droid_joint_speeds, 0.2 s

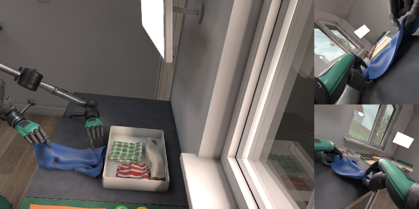R joints 110 3 -128 113 42 -115 168, 484 -49 61, 62 -15 -77, 52 -65 54, 0, tips 15 40 123, 19 55 124, 7 45 63, -10 43 56, -22 42 51. L joints 69 20 -61 47 138 -54 -103, 660 1 36, 25 -61 -75, -4 77 -64, 28, tips 15 -17 124, 15 -77 125, 6 -43 74, -10 -40 66, -21 -39 60. Torso joints 186. Base. Camera 797 -1096 808, 9 89 -44, 99 -4 13

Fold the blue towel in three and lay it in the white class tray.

[0.00, 0.00, 0.00, 0.00, 0.00, 0.00, 0.00, 1.00, 0.000, 0.000, 0.000, 0.000, 0.000, 0.000, 0.000, 0.000, 0.000, 0.000, 0.000, 0.000, 0.000, 0.000, 0.000, -0.01, -0.03, 0.00, 0.04, -0.03, 0.06, 0.03, 0.72, 0.000, 0.000, 0.000, 0.000, 0.007, 0.000, 0.000, 0.000, 0.000, 0.000, 0.000, 0.000, 0.000, 0.000, 0.000, 0.000, 0.000, 0.000, 0.00]
